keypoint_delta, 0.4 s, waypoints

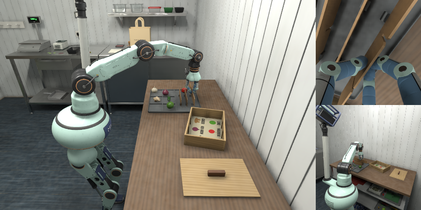R 234 598 1255, 0 100 -1, 100 0 -4, 0, tips 0 -9 146, 6 4 146, -5 4 146. Base. Camera 673, -1 49 87, 100 1 0

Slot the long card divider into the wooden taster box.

R499450450497500500507500500t500515491i483489487m516489488 B500500501
